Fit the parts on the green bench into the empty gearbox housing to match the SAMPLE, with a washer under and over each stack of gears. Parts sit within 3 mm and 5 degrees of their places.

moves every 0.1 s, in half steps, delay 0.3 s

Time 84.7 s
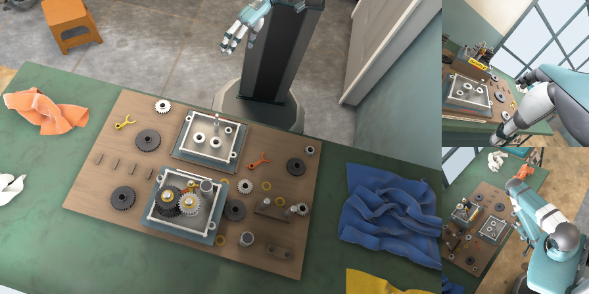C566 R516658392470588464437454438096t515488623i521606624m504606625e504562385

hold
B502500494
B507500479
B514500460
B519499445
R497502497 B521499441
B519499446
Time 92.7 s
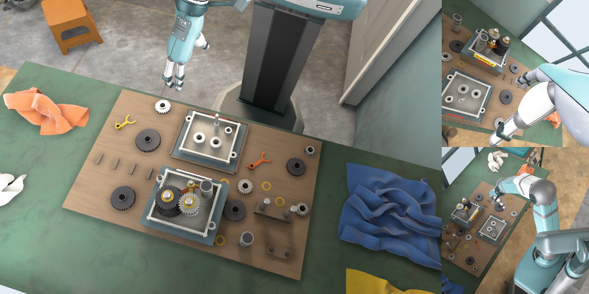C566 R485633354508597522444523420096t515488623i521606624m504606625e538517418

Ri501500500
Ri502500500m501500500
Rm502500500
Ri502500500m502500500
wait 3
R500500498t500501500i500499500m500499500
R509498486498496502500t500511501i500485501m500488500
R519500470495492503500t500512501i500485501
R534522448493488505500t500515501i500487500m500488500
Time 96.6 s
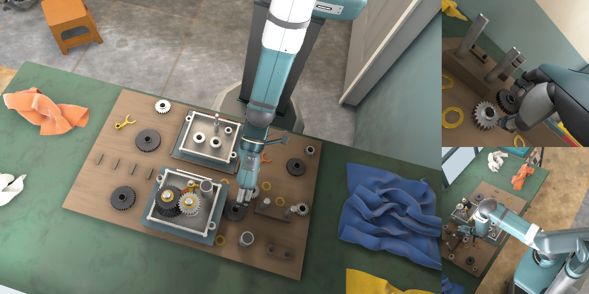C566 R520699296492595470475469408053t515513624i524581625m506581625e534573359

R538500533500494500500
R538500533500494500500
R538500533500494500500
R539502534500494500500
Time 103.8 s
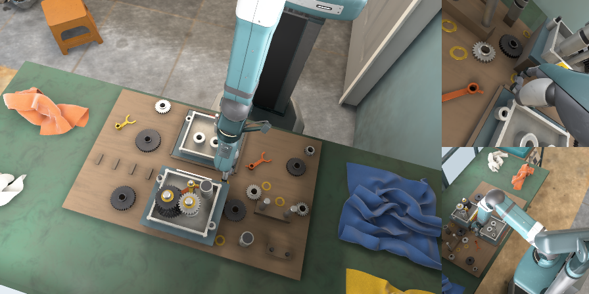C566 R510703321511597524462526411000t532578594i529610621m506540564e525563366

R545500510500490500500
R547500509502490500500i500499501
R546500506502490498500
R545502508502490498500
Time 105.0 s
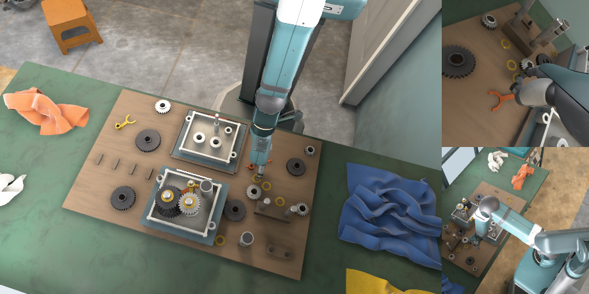C566 R534704327505597525479526406000t532578594i529611621m506540564e539560363

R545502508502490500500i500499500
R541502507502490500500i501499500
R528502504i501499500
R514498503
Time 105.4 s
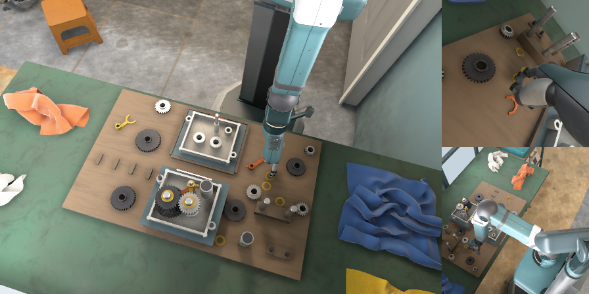C566 R543703328504597525486525404000t532578594i529610622m506540564e544559363

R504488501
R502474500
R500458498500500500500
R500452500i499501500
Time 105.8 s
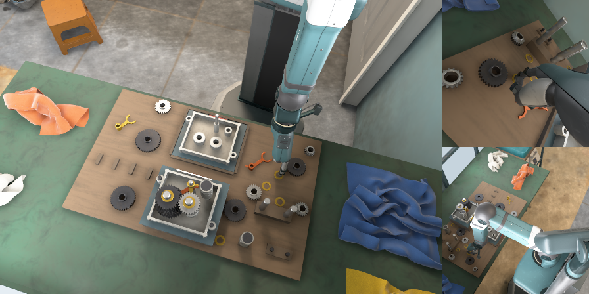C566 R548703329503597525490526404000t532578594i529610621m506540564e548559362

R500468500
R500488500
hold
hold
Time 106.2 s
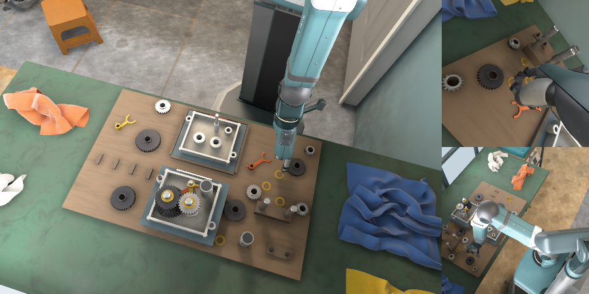C566 R549696329503597526490526404000t532578594i529609621m506540564e548553366

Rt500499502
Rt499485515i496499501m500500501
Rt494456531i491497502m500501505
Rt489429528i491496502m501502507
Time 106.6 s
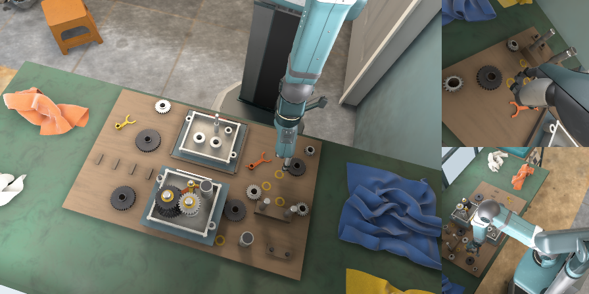C566 R549695329503597526490526404000t532578594i528610621m506540564e548551367

Rt487431515i492496501m501501506
Rt488448500i495497501m500502505
Rt492473496i497499500m500502504
hold
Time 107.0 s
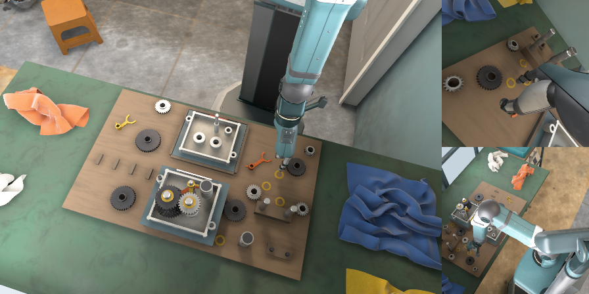C566 R549695329503597526490526404033t525526626i520607623m506542570e548551367

hold
R502492484494498501500t499511501i499491501
R501486467485498503500t500511501i500488500
R502488455477498503500t500512500
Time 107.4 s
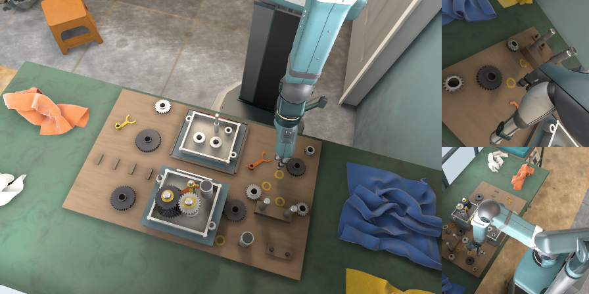C566 R549695329503597526490526404069t515489623i516602625m506544574e548551367

R503498451473498502500t500509496i500496498
R503508449471498502500t500511490i500493488
R502516453475500502500t500513483i500489482
R500526471484500500500t501509486i501490484
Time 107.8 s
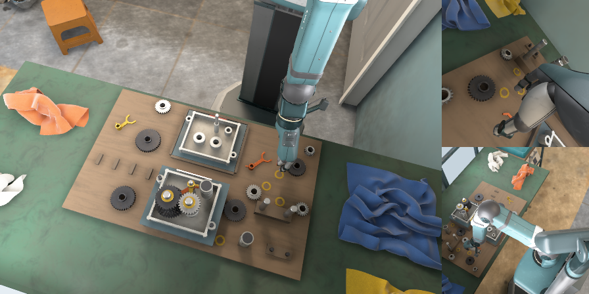C566 R549693322501599515491515401050t515501624i516589626m506544575e549551367

R501530488t500506495i500497497
R500522498t500505498i500496500m500500498
Rt500502498i500497498m500499500
Rt500502497i500499496
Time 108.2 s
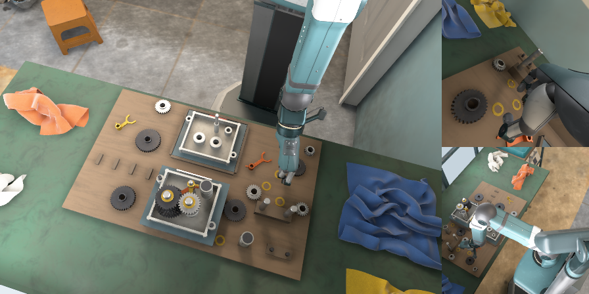C566 R549697314500600500492500400030t516515608i516577608m506544575e549557363

Ri500499498m500500501
R500504502i500499500
R500522502
R498540502
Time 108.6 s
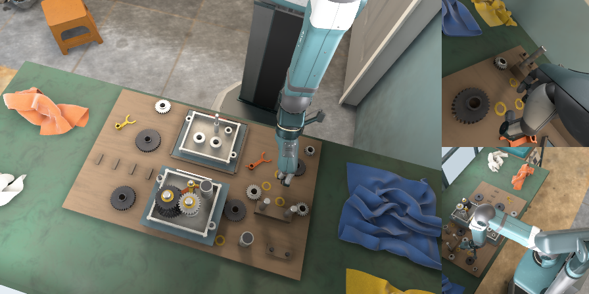C566 R549699314500600500492500400025t516519606i516575607m506543574e549560362

R498550500
R498550500
R500540500
R500526500
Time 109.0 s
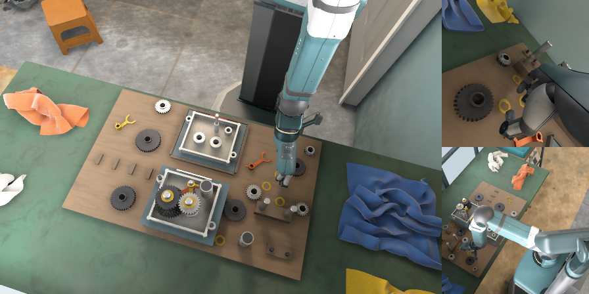C566 R549704314500600500492500400024t516519606i516574608m506544575e549564360

R500512500
hold
Rt501500500i500501501
hold
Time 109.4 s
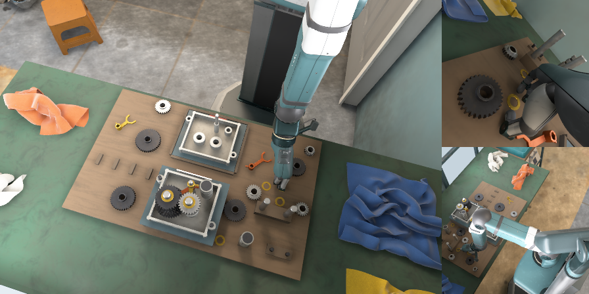C566 R549711314500600500491500400024t516519606i517573607m506544575e549571357

Rt501504500i500496501
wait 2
Rt500504501i500496501
Ri500496501
Ri500496501
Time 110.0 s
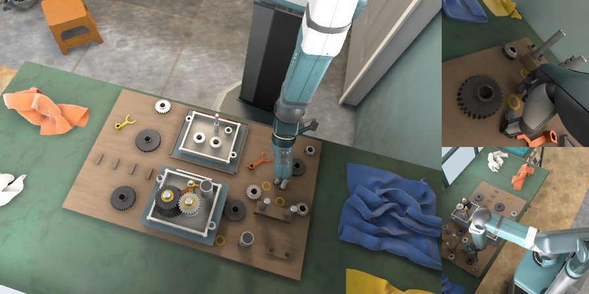C566 R549711313500600499491499400020t517522606i517571607m506544575e549571357

R500506502t501503500i501495501
Rt501503500
Rt501503500i501495500
Rt500500499i500499500
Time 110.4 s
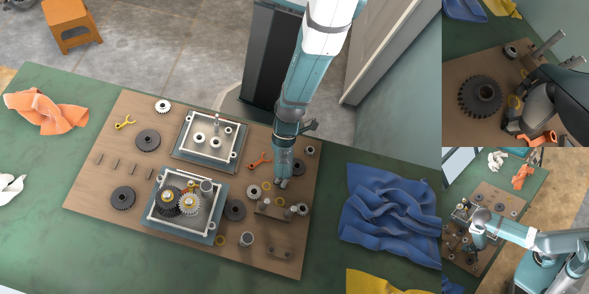C566 R549711314500600500491500400015t517525607i517567607m506544575e549571357

Rt500502499i500497499m500500497
Rt500503499
Ri500496499m500500497
Rm500500497
Rm500500497
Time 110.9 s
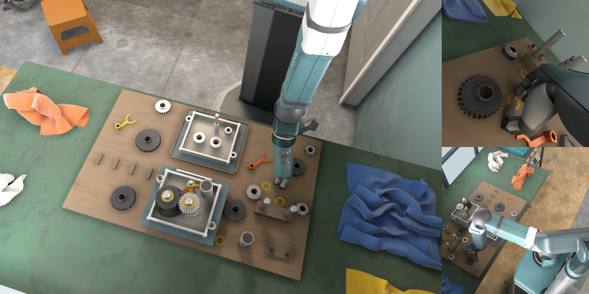C566 R549711313500600500491500400013t517526606i518564607m506544574e549571357

hold
Rm500500497
R500504502
R500498502m500500497
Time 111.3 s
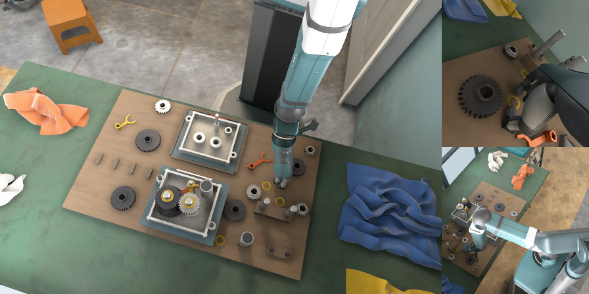C566 R549711314500600500491500400013t517527607i517565607m506544569e549571357

R498488502
R496472501
R491456504500502500500m500501499
R470444516500508500500t500501499i500497499m500501500
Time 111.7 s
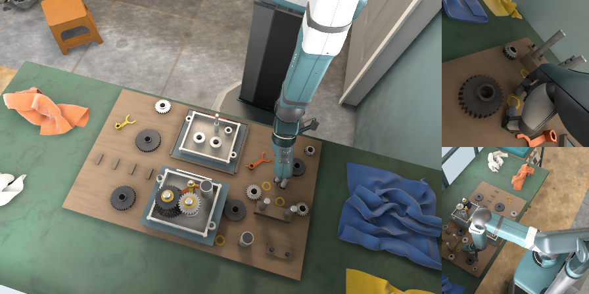C566 R549711314500600500492500400013t517527607i517565608m506544566e549571357

R445436526500514500500m500500501
R422440537500520500500m500500502
R408450543502522500500
R401462545502524500500
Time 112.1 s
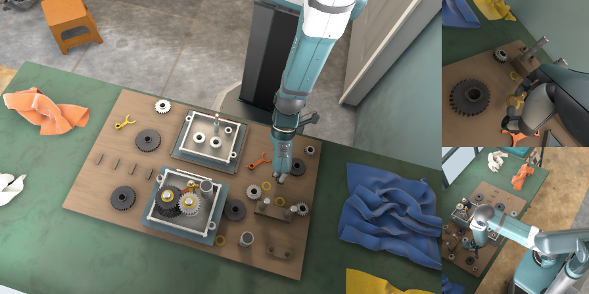C566 R545701316500600500488500401013t517527607i517565608m506545565e547564360

R397468546500526500500i501496498
R394472550500528500500t500502499
R394474550500528500500t500503499i501494498m500500499
R399480547502526500500m500500498
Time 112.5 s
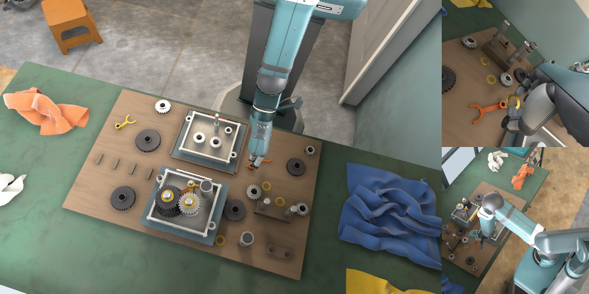C566 R527691324500600500472500404013t517527607i517565608m506544567e537553368

R408486543502524500500t500503498
R431502531500516502500
R458516521500510502500
R479516510
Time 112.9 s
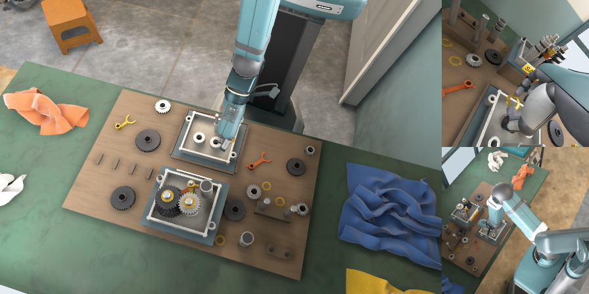C566 R508687333501600500455500411013t517527607i518565608m506544566e526548376

R491508504t500502498i501496498
Rm500500501
Rm500500502
R500504500
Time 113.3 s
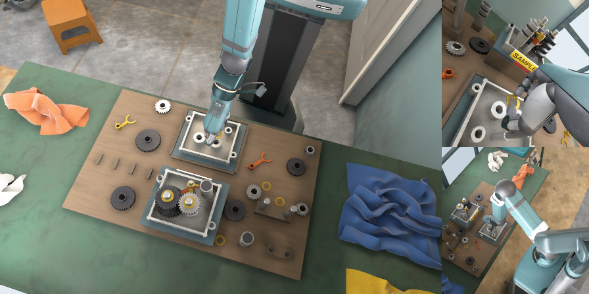C566 R500689337500600500449500414013t517527607i517565608m506544565e520549378

R500520500t500501499
R500540502
R500552502
R498552500
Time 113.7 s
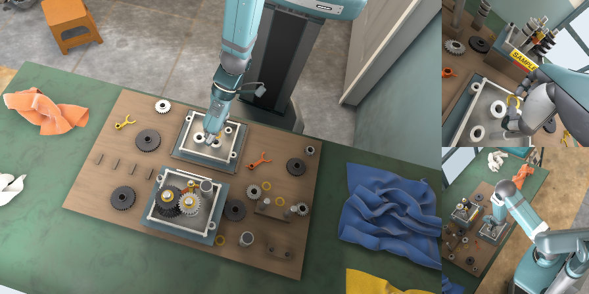C566 R500689337500600500449500414013t517527607i518565608m506544567e520550378

R500540500
R500526500
R500512502
hold
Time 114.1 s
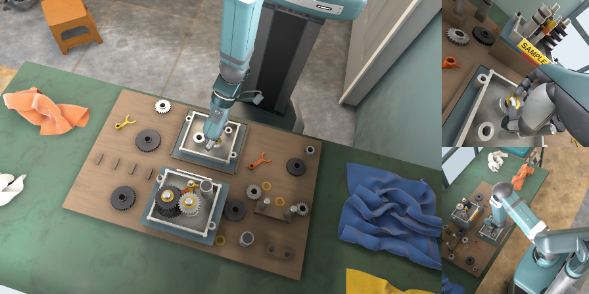C566 R500699337500600500449500414013t517527607i518565608m506544567e517558373

R500500500
hold
Ri500497499m500500501
Rt500501500i500499500
Rt500499500i500501500m500500499
Rt500496500i500503500m500500499
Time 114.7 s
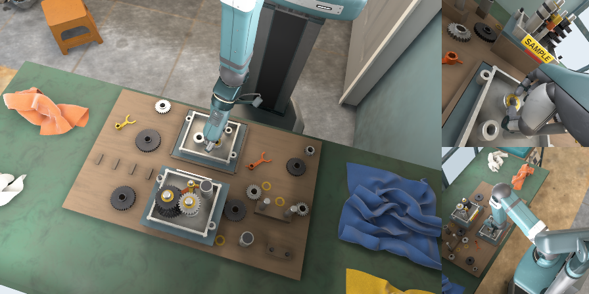C566 R500702337500600500449500414013t517527607i518565608m506544567e516561372

Rt499494501i499506500
Rt499494500i499509500m500499503
Rm500499505
Ri499504499m500500506
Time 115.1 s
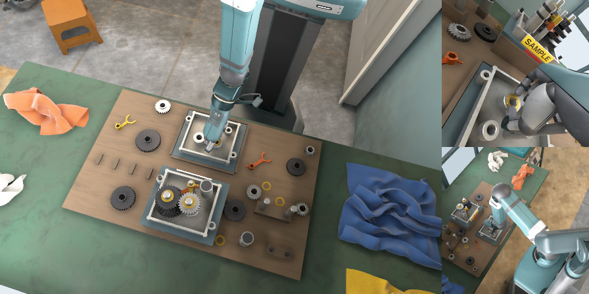C566 R500702337500600500449500414015t517525607i518566608m506544567e516561372

Rt500500499m500500504
Rm500500503
R500496500
R500484498
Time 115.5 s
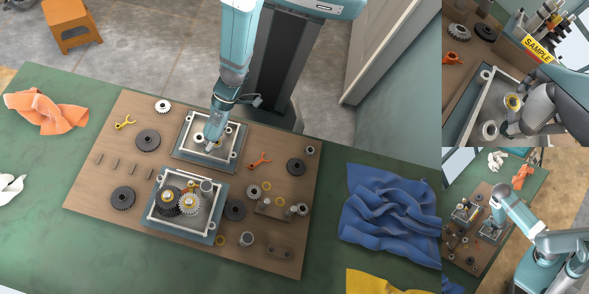C566 R500702337500600500449500414024t516520607i517574608m506543570e516561372

R505470495500498500500
R528460478502488502500
R551458458503476505500
R569466440505468507500
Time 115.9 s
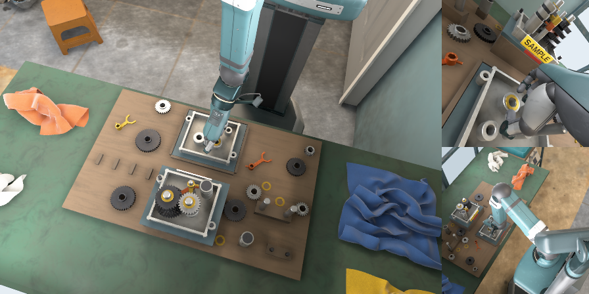C566 R500700337500600500449500414024t516520606i516574607m506543574e516560372

R577478433505464507500
R581486432504464509500
R583492433502464509500
R585496431502464509500
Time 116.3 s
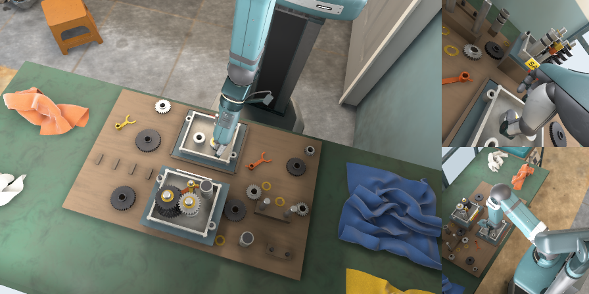C566 R506693331497600501459500409024t516520606i516574607m506543574e524553372

R586500429502464509500
R581512432502466509500
R573524441501472506500
R549536464499484504500
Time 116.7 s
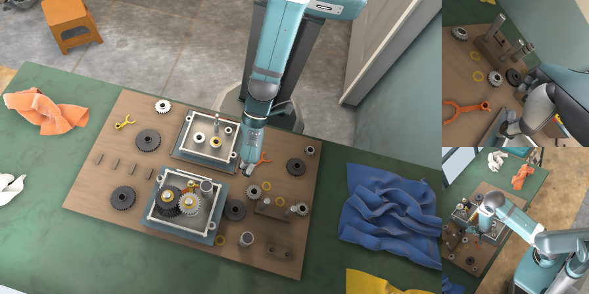C566 R524691316490599502487501401024t516520606i516574607m506543574e536553368

R524540485
R507528497500498500500
R502512498
hold
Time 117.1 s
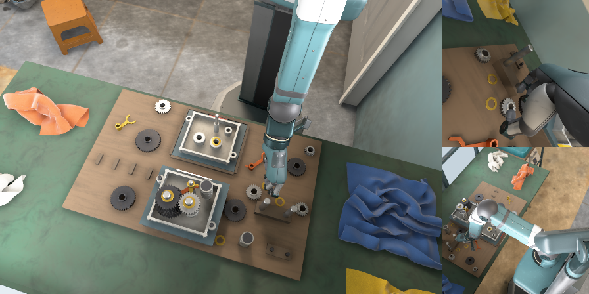C566 R537695305484599501506502400024t516520606i516574607m506543574e544559363

hold
R502520502
R501540504
R502552502
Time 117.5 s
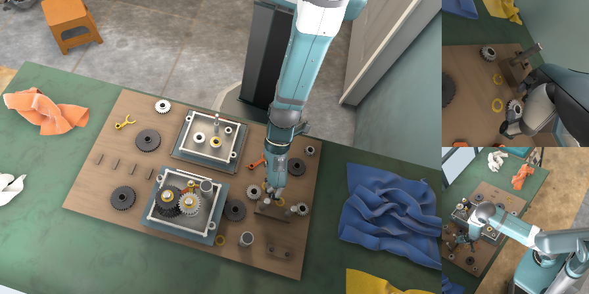C566 R538699304484599501507502400024t516520606i516574607m506543574e544562361

R500548500
R500538500
R500526502
R500512500
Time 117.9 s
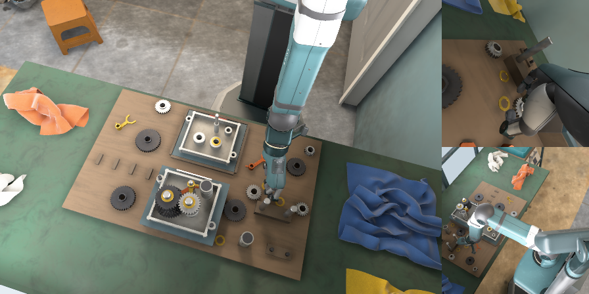C566 R538705305484599501507502400024t516520606i516574607m506543574e544568359

Ri500500501
hold
hold
Rt501504500i501496501
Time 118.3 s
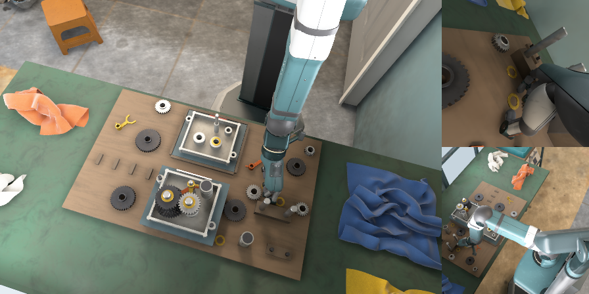C566 R538711304484599500507502400024t516520606i517574606m506543574e544573357

hold
hold
Rt500503500i500496501
Ri500496501
Rt500502500i500496501
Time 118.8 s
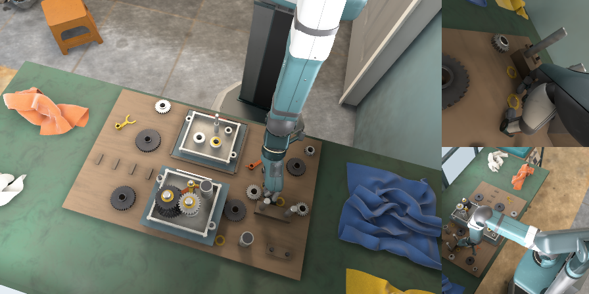C566 R538711304484599500507501400019t517523606i517571607m506543574e544573357

Rt500502500i500496501
R499504504t501503500i501496501
Rt501503500i501496501
Rt500499500i500499500
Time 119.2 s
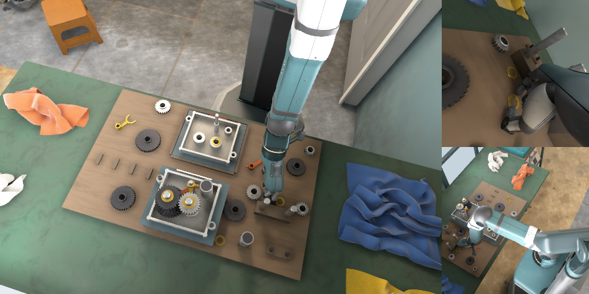C566 R538711304484599500507501400014t517526606i517567607m506543574e544573357

Rt500502499i500498499m500500498
Ri500497499m500500497
Rt500504499m500500497
Rm500500497
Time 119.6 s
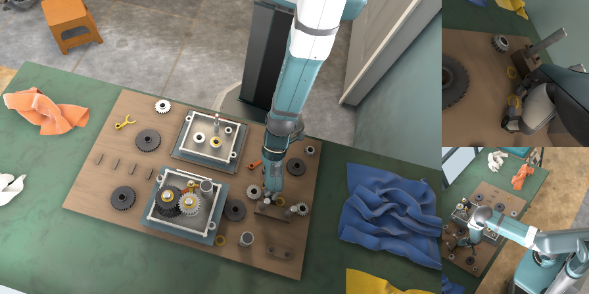C566 R538711304484599500507501400013t517526607i518565607m506543574e544573357

Ri500496499m500500497
Rm500500497
Rm500500497
R500500502
R500492502m500500497
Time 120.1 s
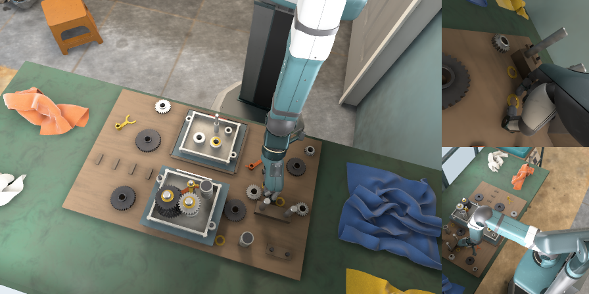C566 R538711304484599500507501400012t517527607i518565607m507544570e544573357

R497480503
R493468505500502500500
R480458514500506500500
R459448528500510500500
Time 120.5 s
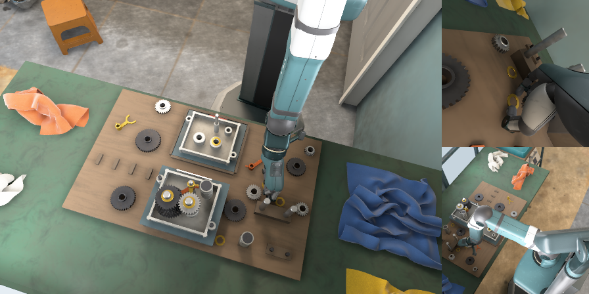C566 R538710305484599501507502400012t517527607i517565607m507544566e544572357

R439444542500514500500
R427446551500518500500
R420450555500522500500
R415454557500524498500
